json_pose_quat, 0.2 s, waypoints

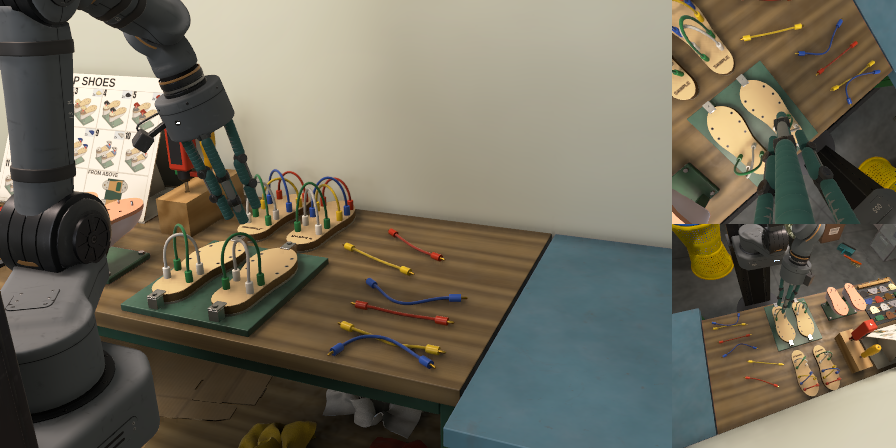R 504 23 151, 17 -23 -96, 5 -97 24, 36. Base. Camera -460 -629 598, 82 42 -39, 43 -90 -6
{"arm": {"position": [0.504, 0.023, 0.151], "rotation": [0.119, 0.989, 0.035, 0.084], "gripper": 0.036}, "base": [0.000, 0.000, 0.000]}

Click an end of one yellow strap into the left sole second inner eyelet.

{"arm": {"position": [0.542, -0.001, 0.129], "rotation": [-0.010, 0.995, 0.000, 0.101]}}
